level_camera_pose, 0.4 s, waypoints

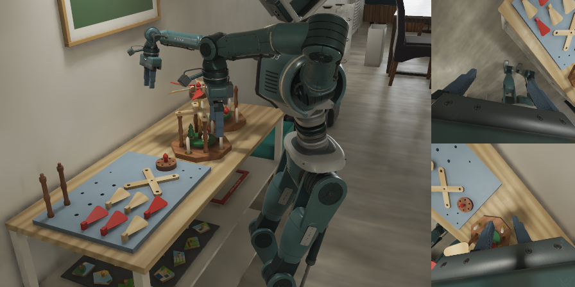R -296 552 1785, -13 99 -10, -57 1 82, 39. L -9 455 1095, 0 100 0, -13 0 99, 110. Base. Camera 1613, -1 42 91, 100 3 0
R426638696487599490443501582039 L498614524500600500487500599110 B500500500

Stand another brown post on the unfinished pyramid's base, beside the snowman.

R416655688488599488431500572039 B501501501
